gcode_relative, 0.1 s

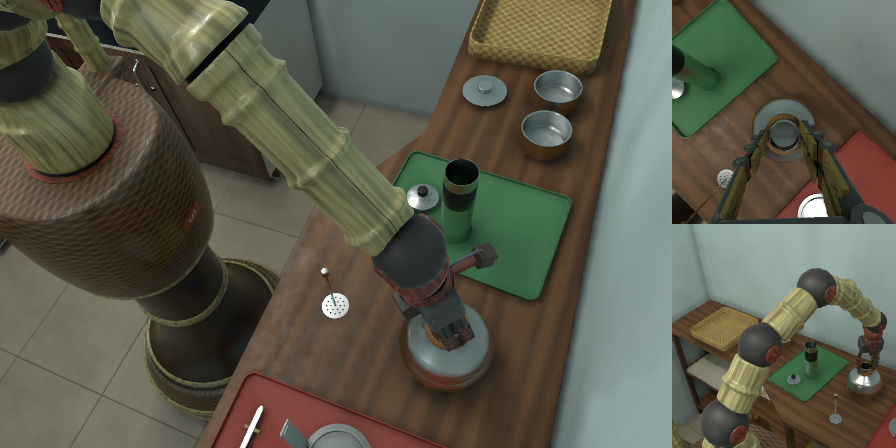R 742 -115 155, 17 15 -97, 66 -75 0, 50. Base. Camera 766 -427 930, -27 47 -84, 94 31 -13

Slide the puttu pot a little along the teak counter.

G91 G1 X-2.5 Y3.4 Z0.1 A0.0 B0.0 C0.0 S38.6
